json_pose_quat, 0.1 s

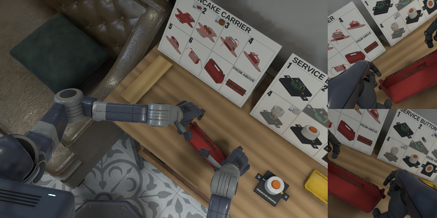R 569 -130 83, 1 21 -98, 100 -3 1, 41, tips 15 9 117, 15 85 118, 6 44 74, -10 41 65, -22 39 59. L 574 42 82, 0 -18 -98, -100 3 0, 41, tips 15 -9 117, 14 -85 118, 6 -44 74, -10 -41 63, -22 -40 58. Base. Camera 202 -188 1291, 26 26 -93, 73 -69 1
{"right": {"position": [0.569, -0.130, 0.083], "rotation": [0.071, -0.714, -0.692, -0.077], "gripper": 0.041, "thumb": [0.015, 0.009, 0.117], "index": [0.015, 0.085, 0.118], "middle": [0.006, 0.044, 0.074], "ring": [-0.010, 0.041, 0.065], "little": [-0.022, 0.039, 0.059]}, "left": {"position": [0.574, 0.042, 0.082], "rotation": [0.065, 0.694, -0.715, 0.064], "gripper": 0.041, "thumb": [0.015, -0.009, 0.117], "index": [0.014, -0.085, 0.118], "middle": [0.006, -0.044, 0.074], "ring": [-0.010, -0.041, 0.063], "little": [-0.022, -0.040, 0.058]}, "base": [0.000, 0.000, 0.000]}

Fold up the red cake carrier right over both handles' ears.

{"right": {"position": [0.568, -0.136, 0.089], "thumb": [0.015, 0.008, 0.117], "ring": [-0.010, 0.040, 0.066]}, "left": {"position": [0.575, 0.048, 0.088], "thumb": [0.014, -0.008, 0.117], "index": [0.015, -0.085, 0.118], "ring": [-0.010, -0.041, 0.065]}}
